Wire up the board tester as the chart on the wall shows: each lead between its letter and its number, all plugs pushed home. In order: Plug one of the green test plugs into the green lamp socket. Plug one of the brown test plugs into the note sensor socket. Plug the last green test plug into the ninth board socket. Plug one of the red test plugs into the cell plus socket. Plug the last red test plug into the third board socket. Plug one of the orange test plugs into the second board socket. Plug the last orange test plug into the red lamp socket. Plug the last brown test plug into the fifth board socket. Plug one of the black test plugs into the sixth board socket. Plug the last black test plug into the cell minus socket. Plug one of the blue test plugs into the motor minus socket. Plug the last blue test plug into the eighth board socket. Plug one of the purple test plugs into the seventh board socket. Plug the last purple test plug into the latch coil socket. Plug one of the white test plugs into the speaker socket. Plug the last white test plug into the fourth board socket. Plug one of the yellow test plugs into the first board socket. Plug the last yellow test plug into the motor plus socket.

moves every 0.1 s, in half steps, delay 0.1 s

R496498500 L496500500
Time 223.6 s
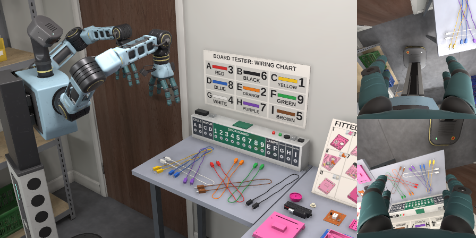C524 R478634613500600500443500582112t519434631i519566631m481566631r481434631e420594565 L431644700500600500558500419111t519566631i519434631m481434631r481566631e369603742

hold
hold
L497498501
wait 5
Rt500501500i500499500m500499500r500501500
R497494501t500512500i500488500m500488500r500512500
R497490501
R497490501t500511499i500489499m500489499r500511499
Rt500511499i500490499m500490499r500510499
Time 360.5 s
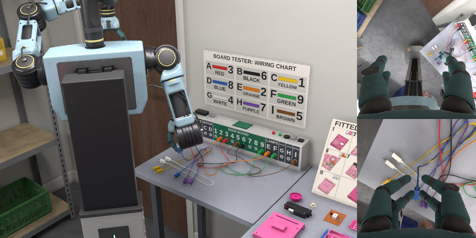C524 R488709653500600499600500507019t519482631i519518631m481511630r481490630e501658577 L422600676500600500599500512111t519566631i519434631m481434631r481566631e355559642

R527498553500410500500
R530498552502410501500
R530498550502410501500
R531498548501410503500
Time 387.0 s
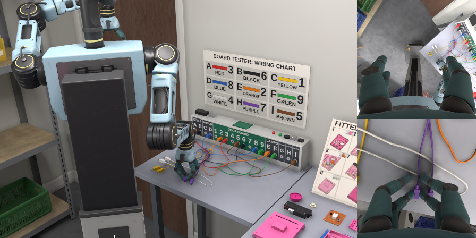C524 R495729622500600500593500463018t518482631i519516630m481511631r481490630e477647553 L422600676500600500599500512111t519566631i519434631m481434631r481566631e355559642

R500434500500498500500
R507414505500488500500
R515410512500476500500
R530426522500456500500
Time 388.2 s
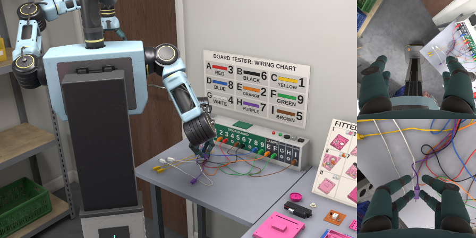C524 R514709635500600499584500554020t518482631i519518631m481511631r481490630e509646559 L422600676500600500599500512111t519566631i519434631m481434631r481566631e355560642

R565498531502412501500
R568496530502412501500
R568496528500410500500
R571498527500410500500
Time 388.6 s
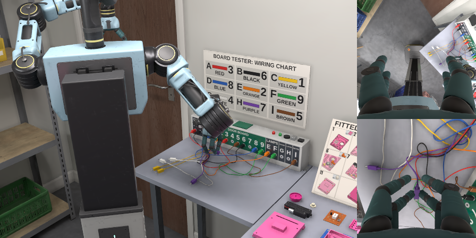C524 R526709641500600500546500589020t518482631i519518631m481511631r481490630e523640565 L422600676500600500599500512111t519566631i519434631m481434631r481566631e355560642

R573498528500410500500
R573498528502410501500
R576496526503410499500
R578496525501410498500
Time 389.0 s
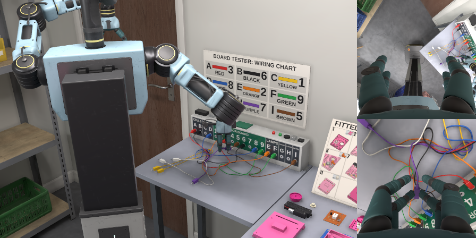C524 R539709646500600499493501600020t518482631i519518631m481511631r481490630e534633572 L422600676500600500599500512111t519566631i519434631m481434631r481566631e355560642

R580498526501412498500
R578498525500414500500
R572500523501420498500
R559510518501436498500
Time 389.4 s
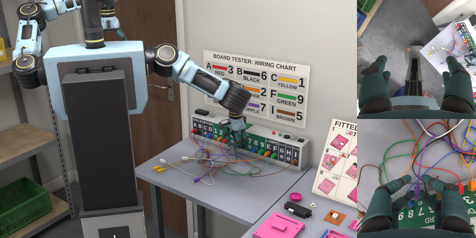C524 R552709651499600500445500583020t518482631i519518631m481511631r481490630e541627580 L422600676500600500599500512111t519566631i519434631m481434631r481566631e355560642

R541522511501454498500
R523538507501472498500
R511544504
R504538501
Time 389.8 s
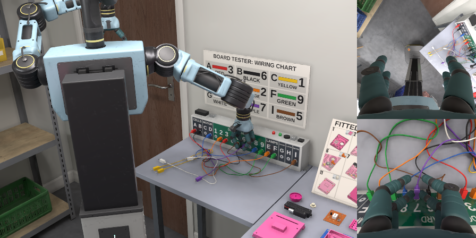C524 R560714654500600500424500565020t518482631i519518631m481511631r481490630e543625586 L422600676500600500599500512111t519566631i519434631m481434631r481566631e355560642

R502526501
hold
hold
hold
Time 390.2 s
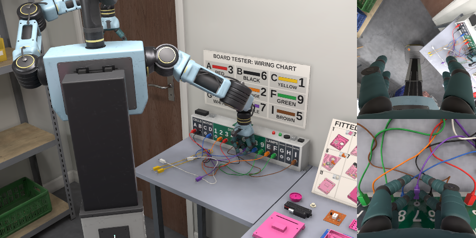C524 R560719654501600500424500565020t518482631i519518631m481511631r481490630e542628588 L422600676500600500599500512111t519566631i519434631m481434631r481566631e355560642

hold
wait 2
R500498500499492502500
R502496501499484502500
R505496504
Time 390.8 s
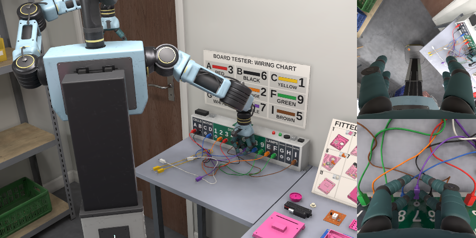C524 R561719654500600500422500563020t518482631i519518631m481511631r481490630e542628588 L422600676500600500599500512111t519566631i519434631m481434631r481566631e355560642

R505496504
R506498507
R507498509
R509498510
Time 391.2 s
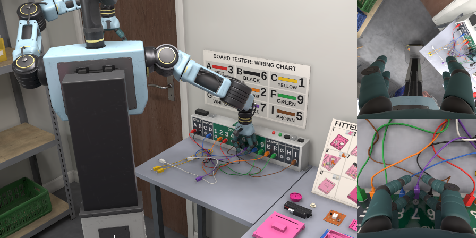C524 R562719655500600500420500559019t518482631i519518631m481511631r481490630e543628590 L422600676500600500599500512111t519566631i519434631m481434631r481566631e355560642

R511498511
R512498513502498501500
R514498518
R514498518
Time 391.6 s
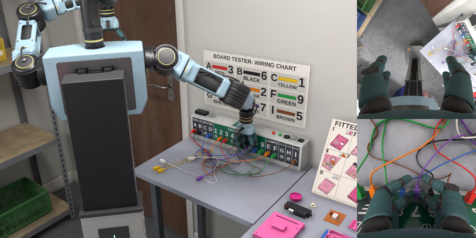C524 R563719657499600499419500559019t518483631i519518631m481511631r481490630e543628592 L422600676500600500599500512111t519566631i519434631m481434631r481566631e355560642

R516498519
R514498518
R510498512501500498500
hold
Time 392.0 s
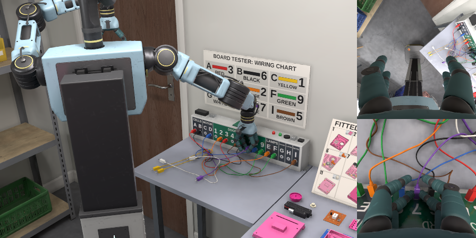C524 R564719658498600499419499559019t518483631i519518631m481511631r481490630e542629595 L422600675500600500599500512111t519566631i519434631m481434631r481566631e355560642

hold
hold
Re509482510
R508498514e521458523
Re530436535
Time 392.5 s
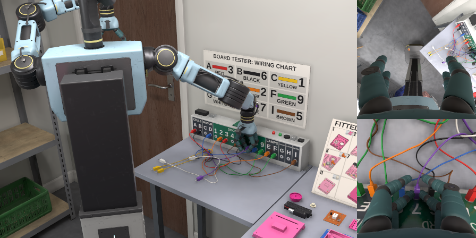C524 R564719658499600499419500559019t518483631i519518631m481511631r481490630e543629595 L422600675500600500599500512111t519566631i519434631m481434631r481566631e355560642

Re530430546
Re523434545
R508498514e516442547
Re509454538
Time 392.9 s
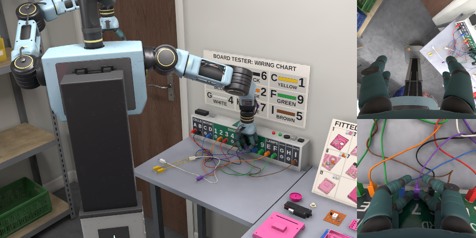C524 R564719658499600499419500559019t518483631i519518631m481511630r481490630e547617601 L422600675500600500599500512111t519566631i519434631m481434631r481566631e355560642

R508498512e505464536
Re502472529
hold
Re500488517
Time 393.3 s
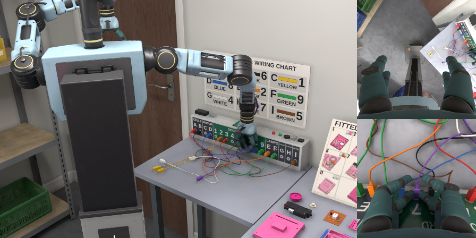C524 R564719658499600499419500559019t518483631i519518631m481511630r481490630e549610607 L422600675500600500599500512111t519566631i519434631m481434631r481566631e355559642

Re499488519
Rt500501500i500499500m500477486r500523486
R505498508m500508501r500492501
R502498505m500509501r500491501
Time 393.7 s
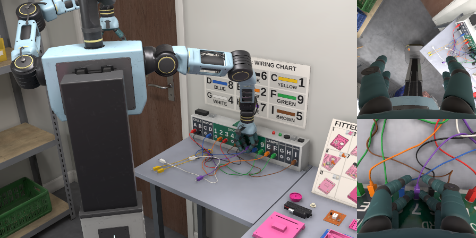C524 R564719658499600499419500559019t518483631i519518631m481511630r481489630e549607610 L422600675500600500599500512111t519566631i519434631m481434631r481566631e355559642

R498500499i500499500m500509501r500491501
R494498493m500505501r500493501
R492498493m500506501
R491496490
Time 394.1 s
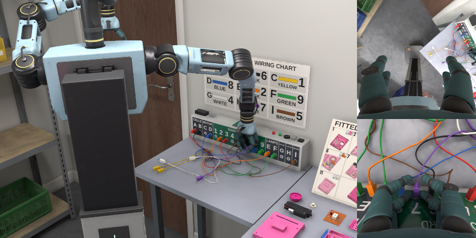C524 R564719659500600500420500559017t518484631i519517631m481515630r481484631e549606610 L422600676500600500599500512111t519566631i519434631m481434631r481566631e355559642

R493492491
R493484491m500506502r500495501
R493468491500498500500
R491456490500494500500
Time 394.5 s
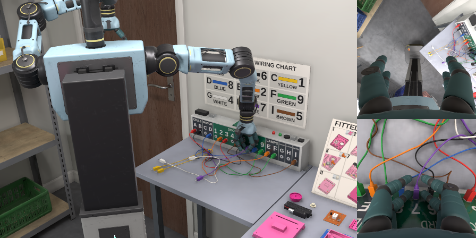C524 R564718658500600500419500559017t518484631i519517631m481517631r481481631e550604610 L422600676500600500599500512111t519566631i519434631m481434631r481566631e355559642

R485460484500480500500m500499500r500502500
R477474476499466502500m500497499r500504499
R466488466499444502500
R459494457500426500500
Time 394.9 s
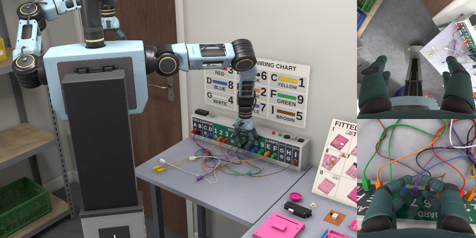C524 R562712655500600500414500551016t518484631i519517631m481519632r481481631e550596609 L422600676500600500599500512111t519566631i519434631m481434631r481566631e355559642

R453496450500414500500m500498500r500502500
R449498449500408500500m500499500e501474487
R447498448499408502500
R446498452500406500500
